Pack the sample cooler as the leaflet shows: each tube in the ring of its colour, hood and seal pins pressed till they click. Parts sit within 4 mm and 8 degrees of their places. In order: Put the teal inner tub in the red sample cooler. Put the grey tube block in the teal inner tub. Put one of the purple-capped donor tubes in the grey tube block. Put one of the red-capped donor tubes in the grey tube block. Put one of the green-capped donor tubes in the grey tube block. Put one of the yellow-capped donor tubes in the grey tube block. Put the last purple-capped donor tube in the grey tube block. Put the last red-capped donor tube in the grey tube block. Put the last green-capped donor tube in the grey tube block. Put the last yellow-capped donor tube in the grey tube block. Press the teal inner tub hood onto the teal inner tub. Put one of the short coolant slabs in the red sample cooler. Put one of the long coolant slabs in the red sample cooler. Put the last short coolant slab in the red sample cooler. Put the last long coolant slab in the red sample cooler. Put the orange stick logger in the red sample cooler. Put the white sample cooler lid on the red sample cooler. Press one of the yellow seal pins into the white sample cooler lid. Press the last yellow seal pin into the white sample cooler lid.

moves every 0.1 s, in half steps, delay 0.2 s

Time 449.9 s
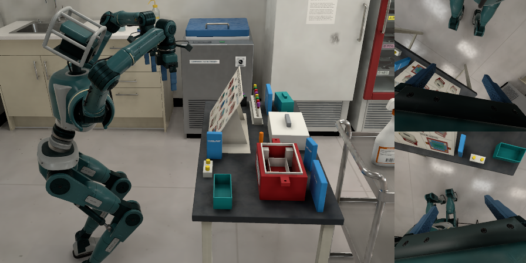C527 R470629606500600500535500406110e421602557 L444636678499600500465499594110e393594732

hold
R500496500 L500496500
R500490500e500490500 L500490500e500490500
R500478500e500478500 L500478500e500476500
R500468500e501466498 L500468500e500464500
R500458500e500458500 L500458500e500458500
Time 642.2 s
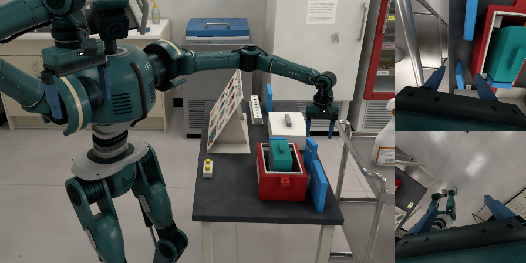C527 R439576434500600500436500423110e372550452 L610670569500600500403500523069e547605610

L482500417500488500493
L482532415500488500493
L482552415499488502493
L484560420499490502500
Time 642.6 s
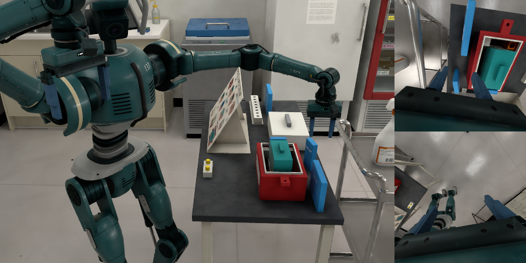C527 R439576434500600500436500423110e372550452 L607665555501600500402501517055e548603603

L485558427500490500500
L489548452
L495538475
L499520493
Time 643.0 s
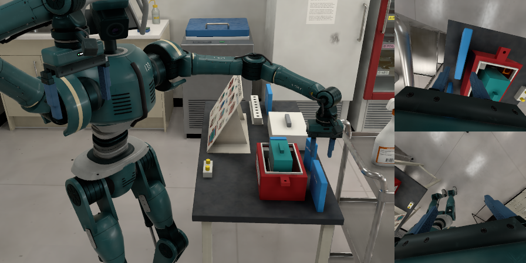C527 R439576434500600500436500423110e372550452 L603676538500600500400500510048e549609589

L501508498
L500500500
hold
hold
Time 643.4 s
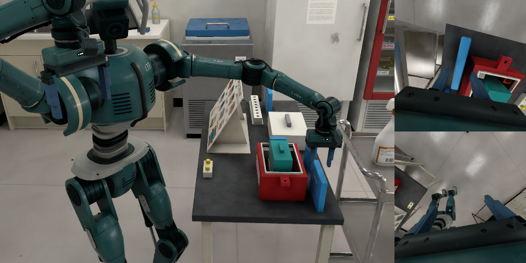C527 R439576434500600500436500423110e372550452 L602681535500600500400500509048e549611586

hold
L501512498500500500493
L501526498
L501532498
L503526499
L500514500
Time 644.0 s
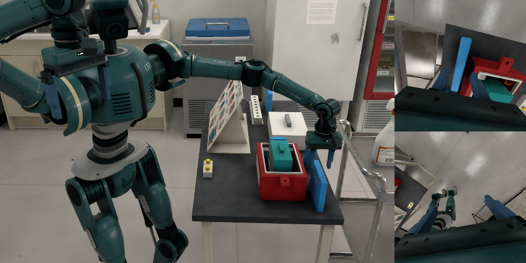C527 R439576434500600500436500423110e372550452 L602684534500600500400500509048e549613585

L500506500
L500500500500498500495
hold
L500500500500500500500
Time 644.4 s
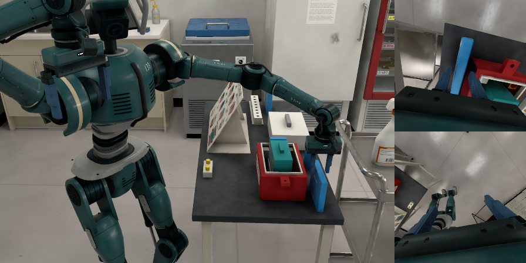C527 R439576434500600500436500423110e372550452 L603687534500600500400500509041e548614584

hold
hold
L500500500500500500493
hold
L500500500500500500493
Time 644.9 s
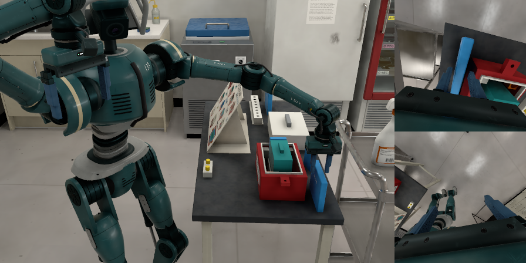C527 R439576434500600500436500423110e372550452 L603687534500600500400500508033e548614584

hold
L500500500500500500493
hold
hold
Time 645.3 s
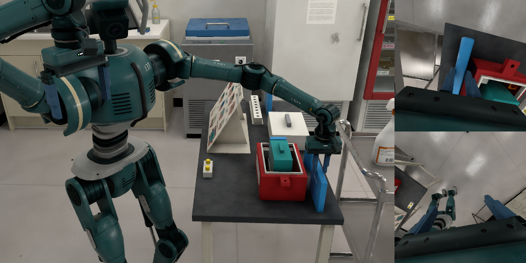C527 R439576434500600500436500423110e372550452 L603687534500600500400500508022e548614584

hold
L500490500500500500493
L499472502
L497442505
L494416512
L492396516
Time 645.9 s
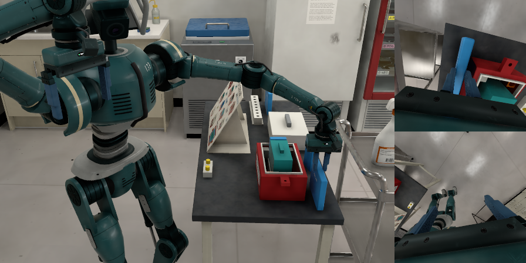C527 R440576434500600500436500423110e372550452 L603684535500600500400500508022e549613585

L488390519
L486392522
L483398529e496454543
L477404540e490456555
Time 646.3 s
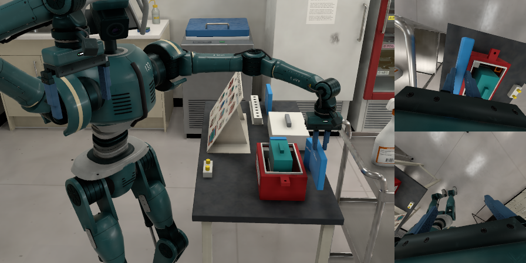C527 R439576434500600500436500423110e372550452 L601663538500600500400500508022e549604592

L470410550e489466562
L466432559e482478571
L467456562
L462490566
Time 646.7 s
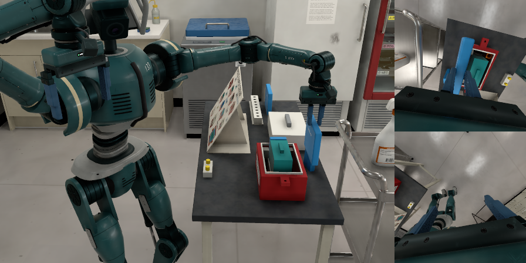C527 R439576434500600500436500423110e372550452 L596644547500600500400500508022e548596603

L461516568
L468534558
L483538534
L493528510
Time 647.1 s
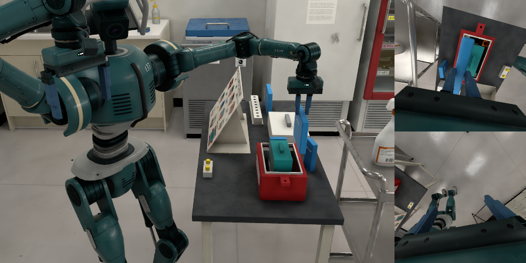C527 R439576434500600500436500423110e372550452 L588644561500600500400500508022e543596619

L497514501
hold
hold
hold
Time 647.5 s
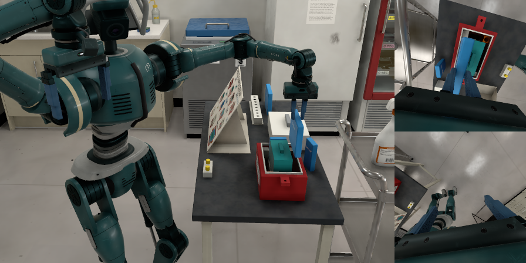C527 R439576434500600500436500423110e372550452 L587649564500600500400500508022e541599624

hold
L501514498
L501530498499498502500
L500546500
L500552500
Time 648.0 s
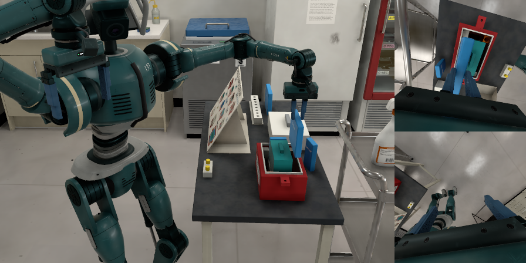C527 R439576434500600500436500423110e372550452 L587650564500600500400500508022e541599624

L498556499501502498500
L498556499
L500556500500500496500
L500554500
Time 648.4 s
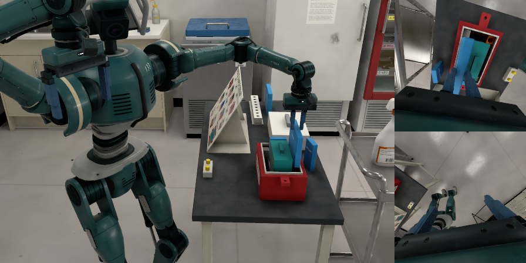C527 R439576434500600500436500423110e372550452 L587661563499600500400499508022e541602624

L502554501e502508496
L502552501e505508491
L500542500e505508491
L500530500500500500500
